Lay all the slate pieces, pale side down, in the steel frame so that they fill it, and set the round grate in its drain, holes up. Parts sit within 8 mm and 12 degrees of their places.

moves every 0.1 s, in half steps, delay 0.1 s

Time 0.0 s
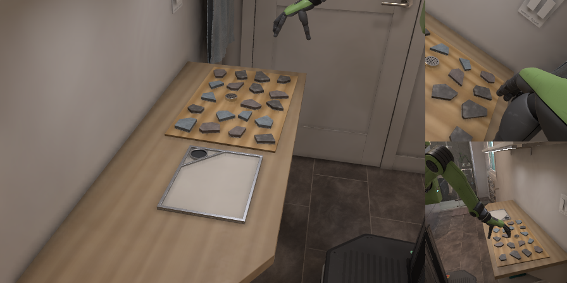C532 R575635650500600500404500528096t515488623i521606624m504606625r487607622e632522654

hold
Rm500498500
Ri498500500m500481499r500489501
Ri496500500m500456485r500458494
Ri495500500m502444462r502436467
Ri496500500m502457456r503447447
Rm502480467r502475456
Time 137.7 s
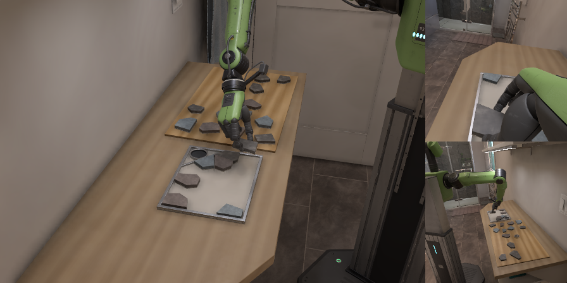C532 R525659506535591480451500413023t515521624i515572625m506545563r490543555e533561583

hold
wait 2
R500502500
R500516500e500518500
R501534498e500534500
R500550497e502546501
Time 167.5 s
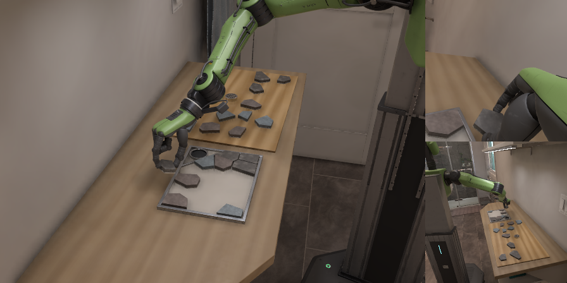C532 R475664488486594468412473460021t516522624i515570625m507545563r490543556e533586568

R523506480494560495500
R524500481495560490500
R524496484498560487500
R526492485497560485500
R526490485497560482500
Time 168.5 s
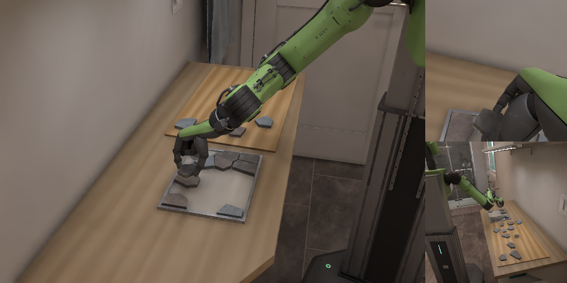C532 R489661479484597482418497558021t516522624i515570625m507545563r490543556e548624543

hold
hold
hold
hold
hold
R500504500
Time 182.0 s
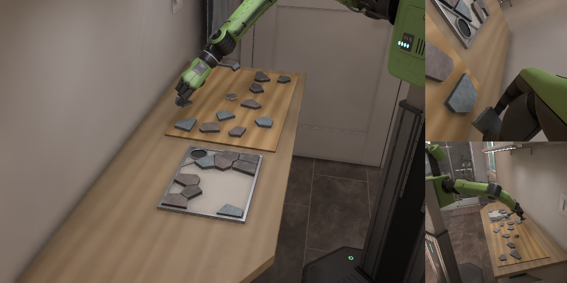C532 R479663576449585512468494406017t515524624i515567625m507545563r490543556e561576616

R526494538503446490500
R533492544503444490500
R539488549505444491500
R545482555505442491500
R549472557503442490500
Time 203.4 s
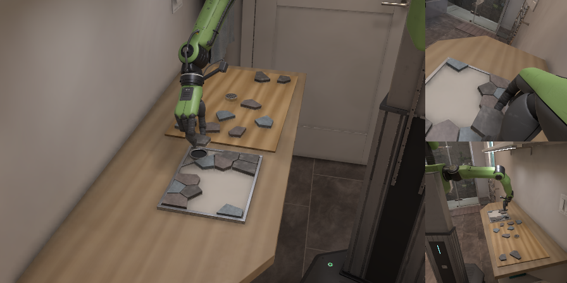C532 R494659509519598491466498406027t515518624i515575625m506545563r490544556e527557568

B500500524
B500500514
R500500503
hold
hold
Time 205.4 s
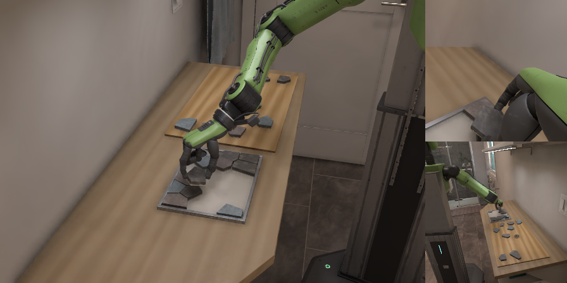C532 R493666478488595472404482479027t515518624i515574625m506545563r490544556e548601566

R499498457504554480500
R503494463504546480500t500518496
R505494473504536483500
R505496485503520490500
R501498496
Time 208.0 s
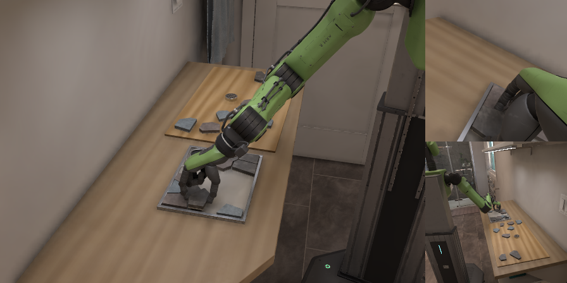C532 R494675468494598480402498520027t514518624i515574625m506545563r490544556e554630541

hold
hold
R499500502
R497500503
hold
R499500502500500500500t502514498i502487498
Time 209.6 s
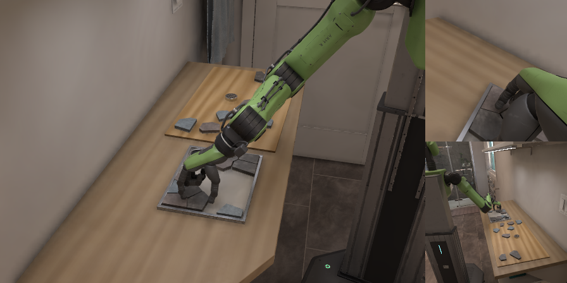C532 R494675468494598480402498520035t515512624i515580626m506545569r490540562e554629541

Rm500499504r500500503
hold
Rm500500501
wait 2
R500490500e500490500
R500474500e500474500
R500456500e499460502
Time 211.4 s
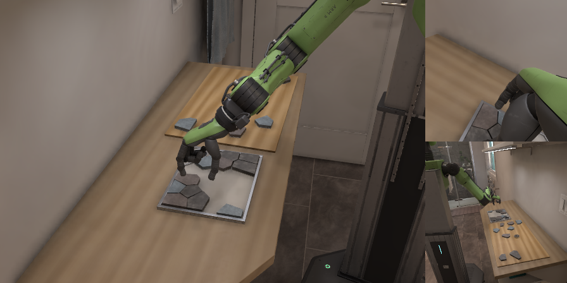C532 R494657469494598480402498520035t515513624i515580626m506544574r490540566e554612541

B500500502
B500500511
B500500524
B500500531
B500500523
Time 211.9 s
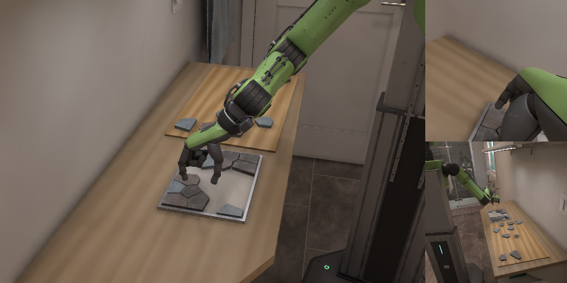C532 R496657462495598479401498516035t515513624i515580626m506544574r490540566e553612539

B504500509
B515500500
B531500498
B546500499
B555500499
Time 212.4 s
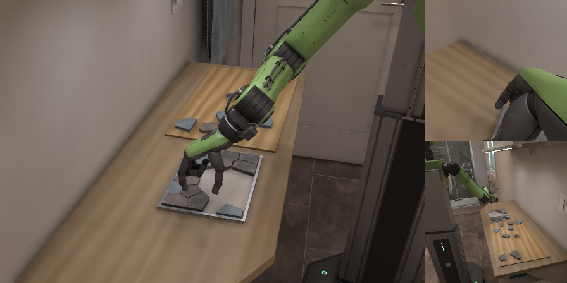C532 R495656452495598479401498513035t515513624i515580626m506544574r490540566e550612530

B557500499
B552500499
B542500499
B527500500
B512500499
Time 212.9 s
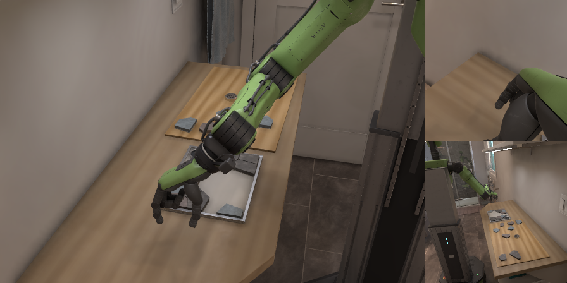C532 R484657427495598480401498513035t515513624i515580626m506544574r490540566e539612505

B502500492
B498500479
B499500463
R499500502 B500500450
R497502500 B500500439
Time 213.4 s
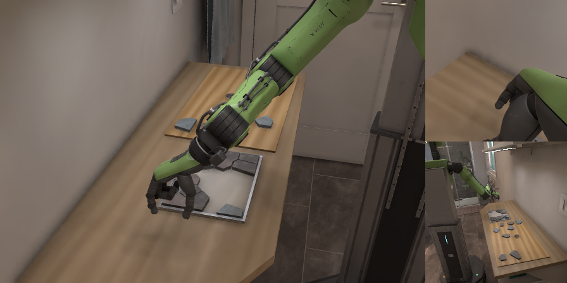C532 R480657437493598480402498520035t515513624i515580626m506544574r490540566e539612508

R499500502 B500500431
B500500425
B500500422
R502500501 B500500423
R500500500500500500500 B500500427
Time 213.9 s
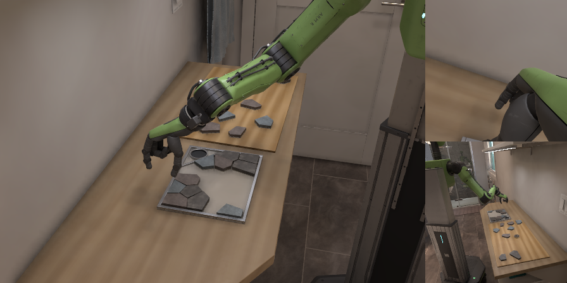C532 R472657478488598482411497545035t515513624i515580626m506544574r490540566e547611530

B500500433
B500500442
B500500454
R500500497 B500500468
B500500482
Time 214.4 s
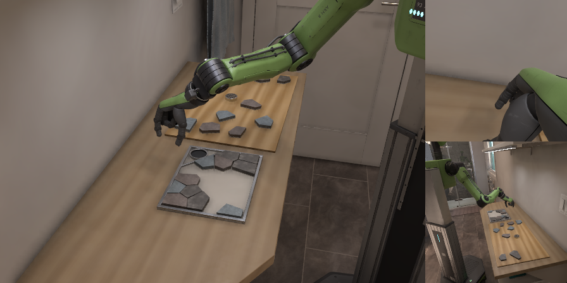C532 R474657512485598485422497562035t515513624i515580626m506544574r490540566e560611548

hold
R500498497
hold
hold
R500500500
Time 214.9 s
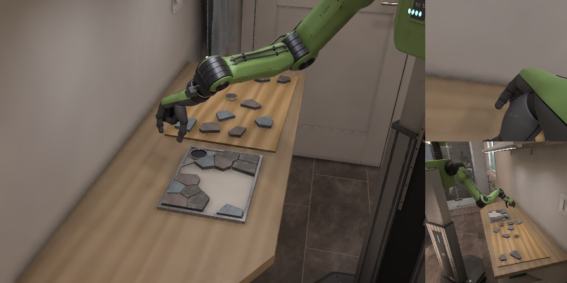C532 R475657514485598485423498564035t515513624i515580626m506544574r490540566e562612550

hold
hold
R521502518497514500500t500495500i500505500
R544506538494528500500
R566510559493544502500t500496500
R578512569493554502500
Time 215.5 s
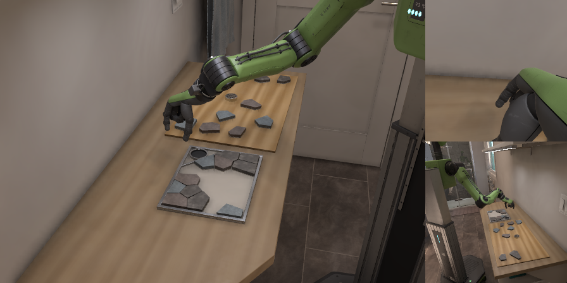C532 R480658519483597485432499573040t515509624i515585626m506544574r490540566e564610553

R587512571493558505500
R589512571495560506500
R592512571498560509500
R596512569499560510500
R599512569501562511500
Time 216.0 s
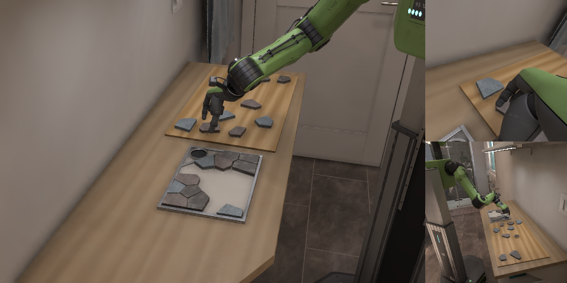C532 R502661538470595492478501597041t515508624i515585626m506544574r490540566e574604566

R597510565502560513500
R585508554502552513500
R566506540504540511500
R537504521503522505500
R513502506502508501500
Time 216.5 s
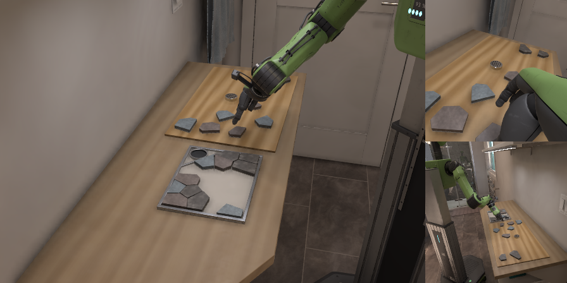C532 R523663553460591509522500598041t515508624i515585626m506544574r490540566e584600573

hold
hold
hold
hold
R500510500e500510500
R500526500e500528500
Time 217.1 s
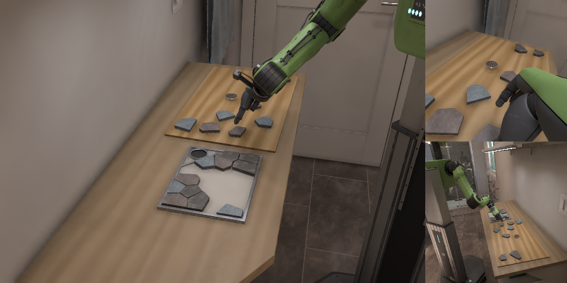C532 R524663553460591510523499597041t515508624i515585626m506544574r490540566e585601573

R500544500e501542498
R501552498e501550498
R501550498e501550498
R500540497e500544500
R500524497e499528502
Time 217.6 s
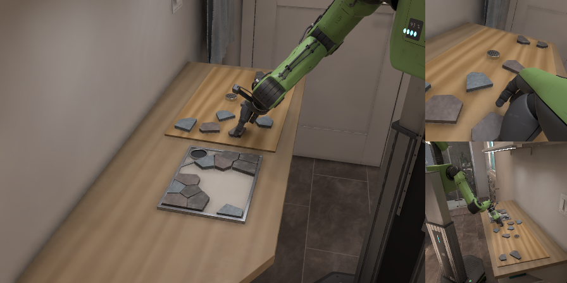C532 R524674553461591510523499597041t515508624i515585626m506544574r490540566e585610573

hold
hold
hold
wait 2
Rt500506500i500496500
hold
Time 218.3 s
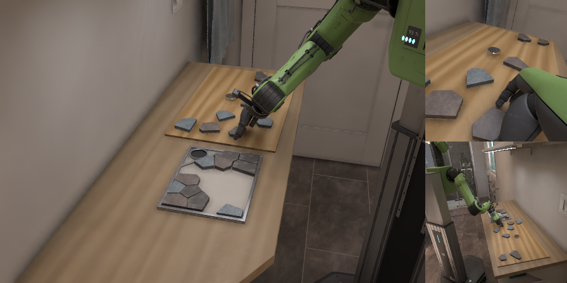C532 R524676553460591510523499597041t515508624i515585626m506544574r490540566e585614573

Ri500496500
Rt500504500i500496500
R500500500t500503500i500495500
Rt500503500i500495500
Rt500499500i500499500
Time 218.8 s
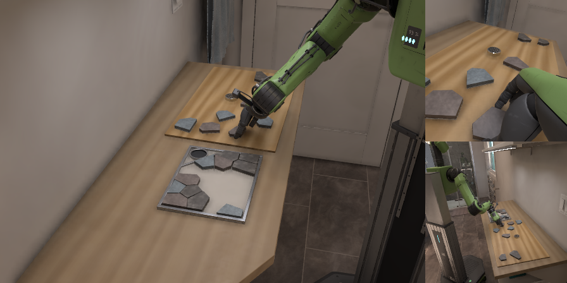C532 R524676553460591510523499597032t515515624i515579626m506544574r490540566e585614573

Rt501506499i501494499m500500499r500500499
Rt501513498i501488498m500500497r500500497
Rt501518497i502483497
Rm500500497r500500497
Rt501518497i502482497m500500497r500500497
Rm500500497
Rm500500497r500500497
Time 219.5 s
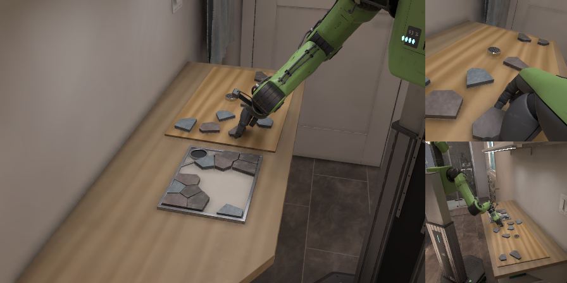C532 R524676553460591510523499597029t515516624i515577625m506544570r490540562e585614573

Rm500500497r500501497
R500494500
R500482500503500503500m500500497r500501497
R501468498506500502500
R501458498507500504500
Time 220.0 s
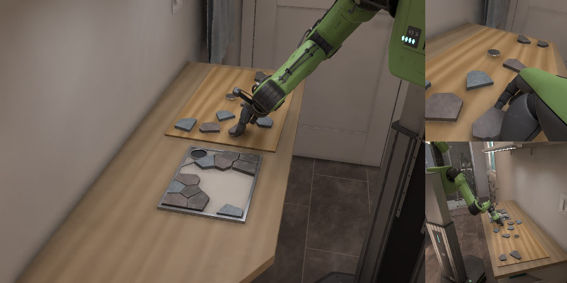C532 R524674553460591511523498597029t515516624i515577625m506544565r490541557e585613574

R494460498506492502500m500501498r500501499
R480472493502478501500
R466482484498462499500
R457484476498448496500
R456482468500442494500
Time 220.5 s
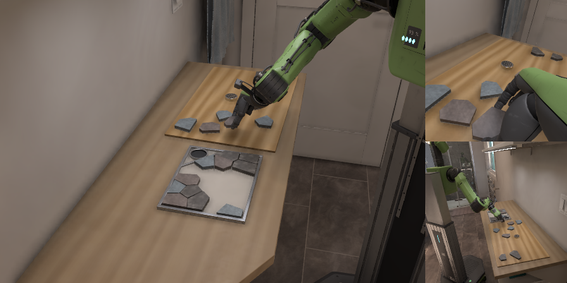C532 R519666550457590505504496600030t515516624i515577625m506545563r490542556e581607578

R459484462500440494500
R461488459500438494500
R465492457501438493500
R465496457502438494500
R467498456502440494500
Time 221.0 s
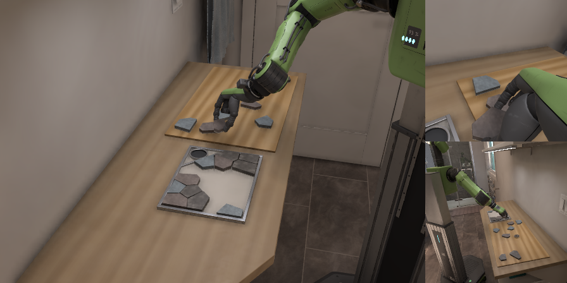C532 R508663538467593483447497584030t515516624i515576625m506545563r490542556e569591585

R467502456502440494500
R467504456501440496500
R467504459501438496500
R468502460501438496500
R470502461500438497500
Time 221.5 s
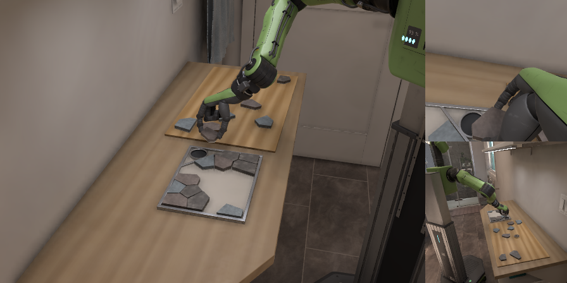C532 R501664528483594472413498549030t515516624i515576625m506545563r490542556e561581585

R471502463498440499500
R476500466497440497500
R485500471497440497500
R494500479497438497500
R503502487497438497500
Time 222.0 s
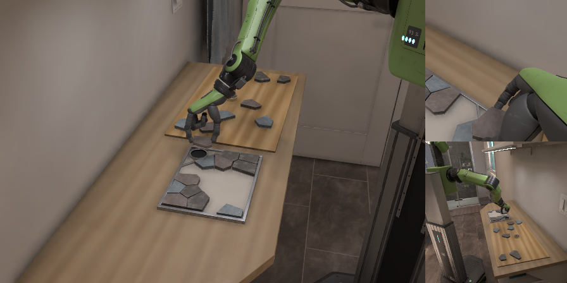C532 R496665520502594467400501496030t515516624i515576625m506545563r490542556e550570583

R514502496497438497500
R523504507495440496500
R534506519494440498500
R542508531493440496500
R547506537491444498500
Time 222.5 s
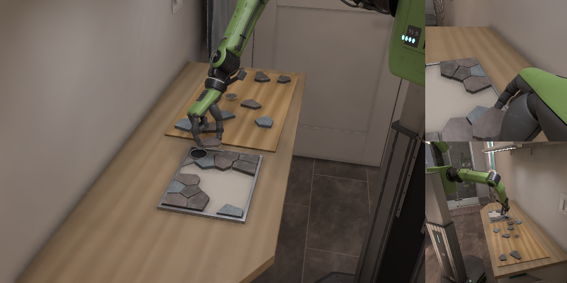C532 R502666521522593470417502444030t515516624i515576625m506545563r490542556e545565580

R544502538493454499500
R533500529494468500500
hold
R504500501498496499500
hold
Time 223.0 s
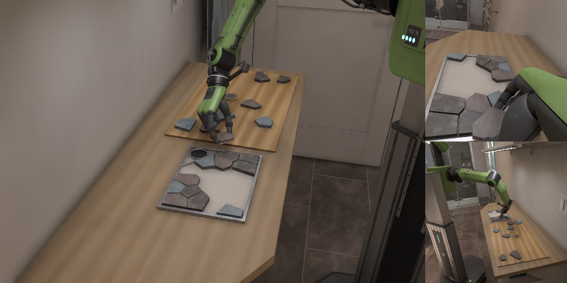C532 R510667529530592474437499423030t515516624i515576625m506545563r490542556e545564580

hold
Rt502518497r500501500
hold
B500500501
B500500508
B500500521
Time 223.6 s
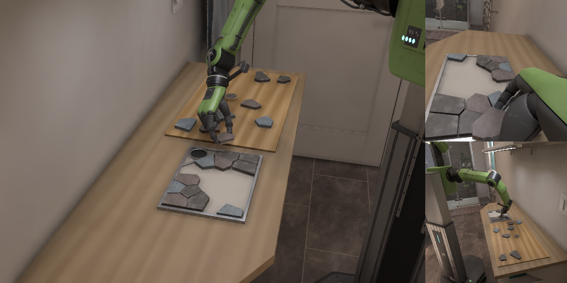C532 R510667528531591474437499422030t515516624i515576625m506545563r490543556e544564580

B500500538
R500498497 B500500553
R498498496 B500500564
B500500571
R501498496 B500500575
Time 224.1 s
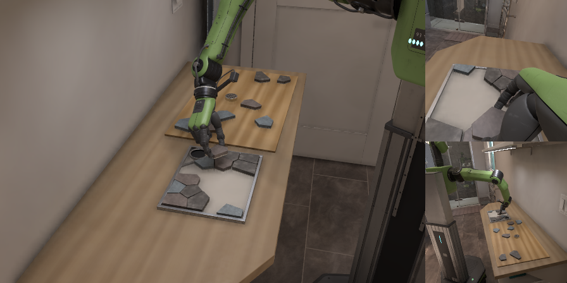C532 R504667507535591479451499413030t515516624i515576625m506545563r490543556e532564567

B500500575
B500500572
B500500565
B500500554
R500500503 B500500541
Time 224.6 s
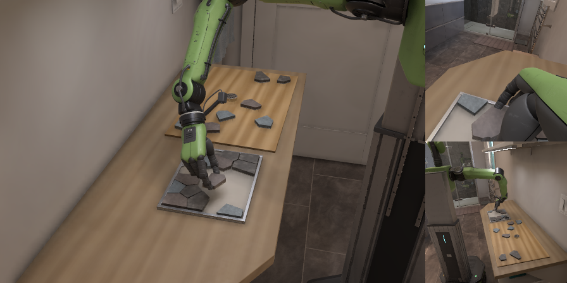C532 R503667474539591489474499403030t515516624i515576625m506545563r490543556e514564538

B500500526
hold
R499500504
hold
hold
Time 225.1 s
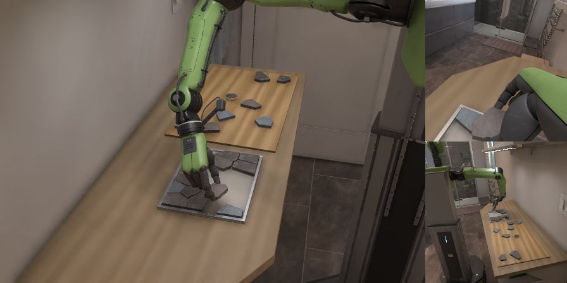C532 R504667466540591491481499402030t515516624i515576625m506545563r490543556e510564528

hold
hold
R500496497
R498496496
R498496496
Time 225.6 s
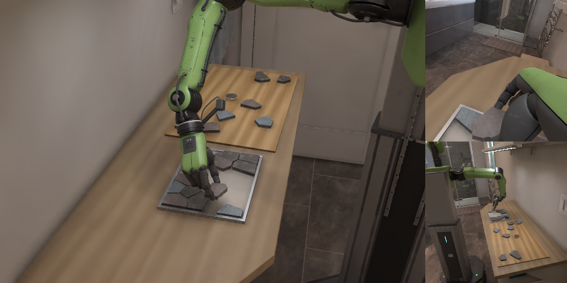C532 R504666466540591491480499402030t515516624i515576625m506545563r490543556e510564528

hold
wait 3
R500500500
R500510500e498510499
R500526500e498526499
R500540500e498540499
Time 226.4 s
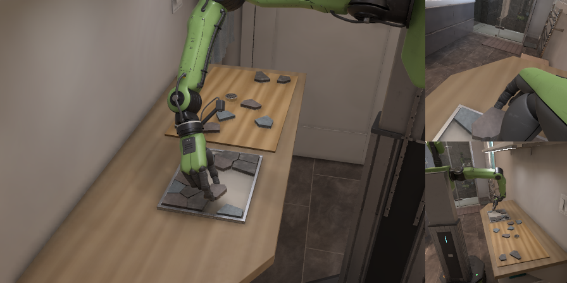C532 R504668466540591491480499402030t515516624i515576625m506545563r490543556e510565528

R500544500e498544499
R500538500e498538499
R501522498e498522499
hold
hold
